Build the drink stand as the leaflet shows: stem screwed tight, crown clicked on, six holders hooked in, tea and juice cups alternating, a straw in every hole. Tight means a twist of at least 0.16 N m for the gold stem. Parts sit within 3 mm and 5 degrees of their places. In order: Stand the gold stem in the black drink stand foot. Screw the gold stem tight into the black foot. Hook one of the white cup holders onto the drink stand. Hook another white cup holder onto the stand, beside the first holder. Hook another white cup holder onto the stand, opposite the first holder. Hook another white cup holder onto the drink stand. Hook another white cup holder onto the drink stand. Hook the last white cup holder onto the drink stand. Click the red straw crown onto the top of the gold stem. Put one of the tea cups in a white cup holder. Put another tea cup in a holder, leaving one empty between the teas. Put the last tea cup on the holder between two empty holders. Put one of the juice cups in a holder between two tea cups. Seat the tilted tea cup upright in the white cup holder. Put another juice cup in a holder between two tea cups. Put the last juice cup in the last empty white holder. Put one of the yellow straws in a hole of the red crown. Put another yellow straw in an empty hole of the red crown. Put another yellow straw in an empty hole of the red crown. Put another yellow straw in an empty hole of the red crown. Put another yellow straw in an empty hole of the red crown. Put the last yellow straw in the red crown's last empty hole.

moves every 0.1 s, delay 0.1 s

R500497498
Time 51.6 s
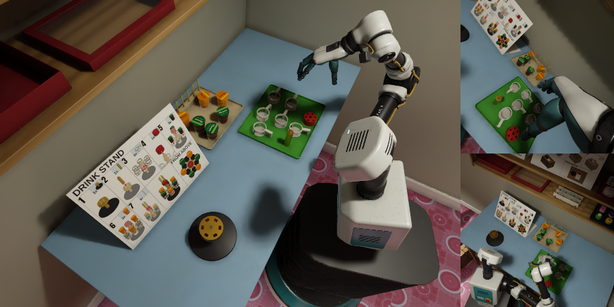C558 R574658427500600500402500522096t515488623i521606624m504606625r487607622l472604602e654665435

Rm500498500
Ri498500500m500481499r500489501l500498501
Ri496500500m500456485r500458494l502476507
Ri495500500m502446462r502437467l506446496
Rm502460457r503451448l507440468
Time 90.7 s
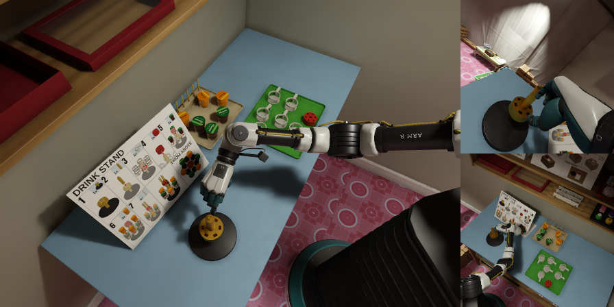C558 R488694326483590460465456417025t515519624i515574626m506544574r490540566l478539559e580653357

R493494480516492496500t500503500i500497500
R493496480516492496500t500505499i500496499r500500499
R493499478516492495500t500500501i499507501r500501500
R492501476517491494500i498515502r500500501
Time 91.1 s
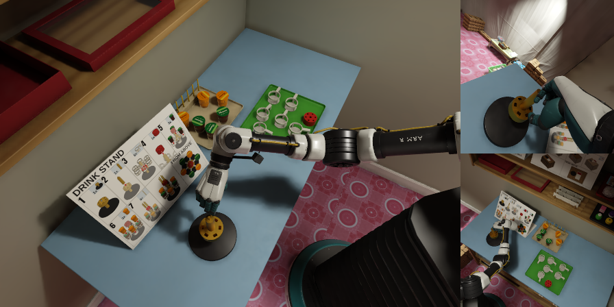C558 R486692322490596475472473408012t515524624i516558623m506544574r490540566l478539559e573650348

R492502474517491494500i498523505r500500501
R492502473515492495500i497527506
R494506478511495496500i496530507
Ri496537506
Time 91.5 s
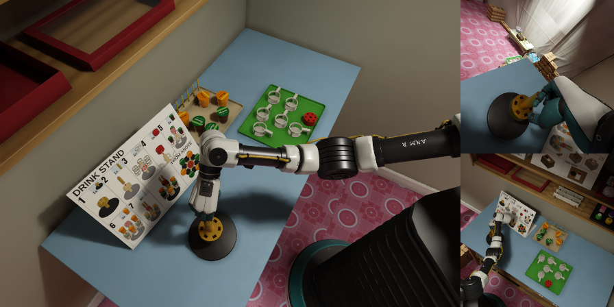C558 R484689317498600495481495402008t515523625i518549619m506544574r490540566l479539559e564642334

Ri495541506
Ri495545505
Ri495547504
Rt500509499i495532506
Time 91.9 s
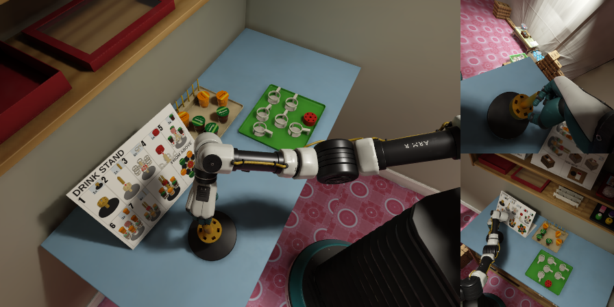C558 R483688316499600499483499401010t515523625i518553621m506544574r490540566l479539559e561639331

Rt500510500i497513505
Rt500509500i499506503
Rt500506500i499505503
Rt500506499i498511506
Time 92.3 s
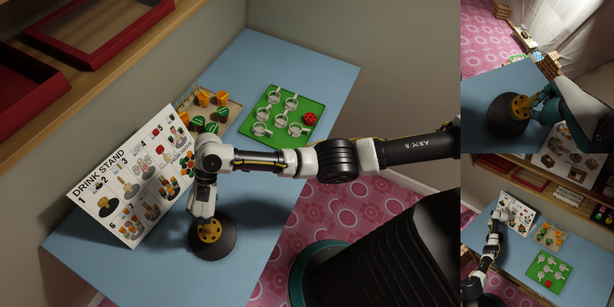C558 R483689316499600499483499401000t515532625i518545619m506544574r490540566l479539559e561639331

Rt500507499i498512506
Rt500509499i498512507
Rt500510499i497511507
Rt500511499i498512506
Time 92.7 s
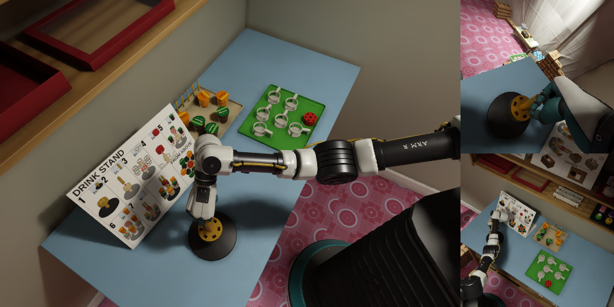C558 R483690316499600499483499401000t515531626i519539619m506544574r490540566l479539559e562640331

R500505491t501512497i498512504r500500499
Rt501512498i498515505
R500503492500506500500
R500502492500514500500i498515505
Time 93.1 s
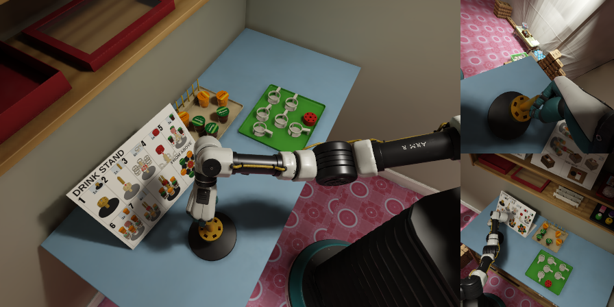C558 R483691315500600500483500401000t513530627i519537620m506544574r490540566l479539559e562641331

R500503492500519500500t501511498i498515505
R500503492499520500500i498516505
R500502492499520500500t501510498i499516504
R500503492499520500500
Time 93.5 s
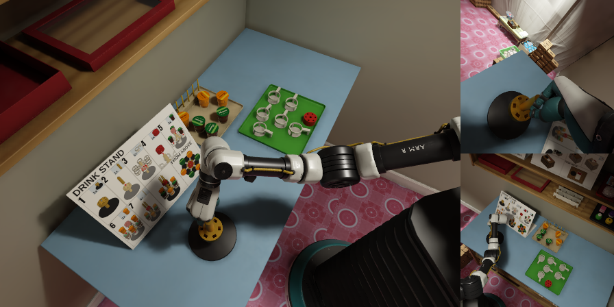C558 R483691315500600500462500407000t513530627i519538620m506544574r490540566l479539559e568648333

R499504492500521500500
R498507492500521499500t502514497i500512504m500500498r500500498l500500499
R497508493500520499500m500500497r500500497l501500497
R497508493500520499500m500500497
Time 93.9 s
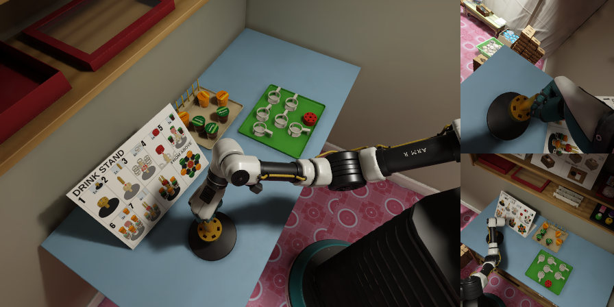C558 R484689315499600500438499422000t512532626i519539619m506544574r490540565l478539559e574655333

R498509494500521499500t502511497i500511504m500500497r500501498l500501498
R498509494500521499500m500500497r500501498l500501498
R498509495501521498500i500512504
R498509494501520498500t501510498
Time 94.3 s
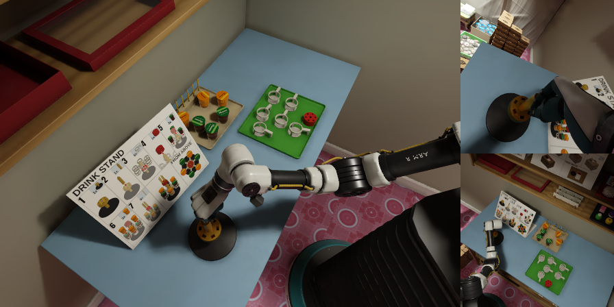C558 R484689315498600499419498442000t512533626i520539619m506544569r490541562l479540556e579660331

R497509495501520498500
R497509496501521498500
R497509496501521498500i500512505
R497510496501521498500
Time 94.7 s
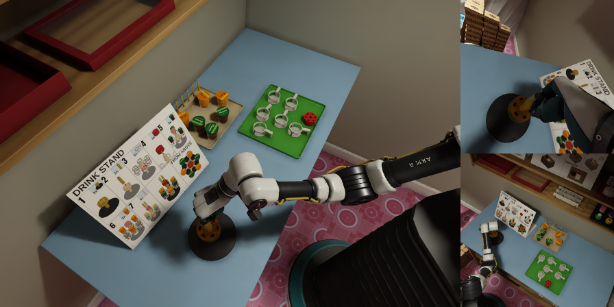C558 R484689314498600499406498466000t511533626i520540618m506544568r490541561l479540555e582663326

R497510497501520498500
R497508498501521498500i500513505
R497504503501521499500t502512497i500505502
R498501506501521500500t502524491i501491496
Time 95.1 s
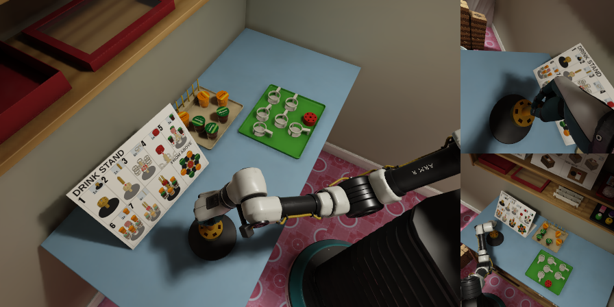C558 R483691311500600499400500493000t513535626i520544620m506544568r490541561l479540555e584664319

R499501506501520500500t505536485i504481491m500500498r499501498l500500499
R499501506501521500500t506537483i505480489m500500497r500500497l500500498
R500501507501521500500t506537483i505480489m500500497r500501497
R500501507501521500500t507538483m500500497r500501497l500501498
